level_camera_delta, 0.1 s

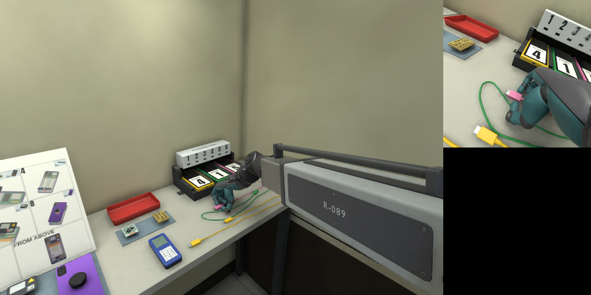R -12 497 680, -22 95 -23, -61 5 79, 7, tips 18 28 104, 18 64 104, 6 36 86, -9 31 78, -18 32 70. Base. Camera 1253, 0 36 93, 100 1 0

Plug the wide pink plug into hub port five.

R501505500499500500495t499505500i500497501m500500500r500500499l500500501 B500500500
